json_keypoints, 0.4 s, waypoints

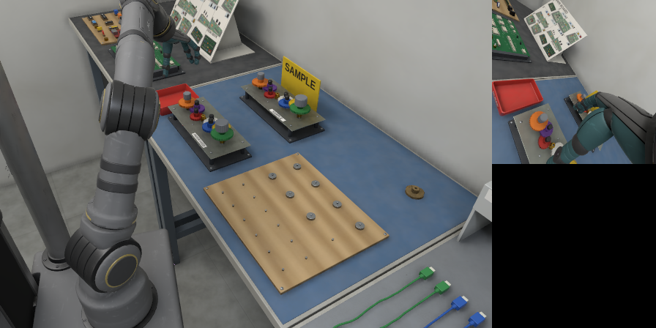R 269 468 193, 1 0 -100, 81 59 0, 81, tips 12 -10 103, 18 86 105, 3 90 105. Base. Camera 179 -505 669, 20 74 -64, 97 -25 1
{"arm": {"points": [267.9, 468.1, 312.6, 227.9, 438.2, 192.4, 309.3, 497.3, 192.7], "thumb": [12.5, -10.4, 103.2], "index": [17.7, 86.3, 105.2], "middle": [3.5, 89.5, 105.2]}, "base": [0.0, 0.0, 0.000]}

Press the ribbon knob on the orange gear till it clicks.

{"done": true}
